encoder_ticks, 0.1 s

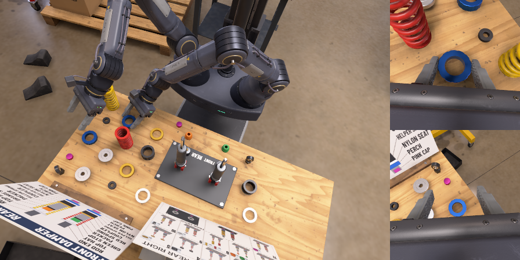R joints 39 17 40 105 -84 42 77, 553 -377 162, 62 -36 -70, -50 -87 0, 75. L joints -55 63 6 92 -96 32 108, 426 -273 19, 62 -36 -70, -50 -87 1, 57. Torso joints 374. Base. Camera 799 99 916, -45 -11 -89, -39 92 8
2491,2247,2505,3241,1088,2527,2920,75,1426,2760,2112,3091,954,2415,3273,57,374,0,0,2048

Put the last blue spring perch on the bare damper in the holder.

2486,2263,2492,3253,1050,2520,2957,75,1432,2722,2120,3108,988,2419,3232,45,374,0,0,2048
